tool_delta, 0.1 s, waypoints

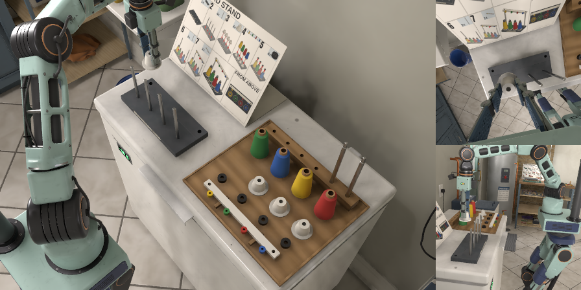R -207 978 1026, 1 100 0, 63 -1 -77, 36. Base. Camera 1209, 0 82 58, 100 1 0

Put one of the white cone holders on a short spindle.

R471466492500501500491 B500500500
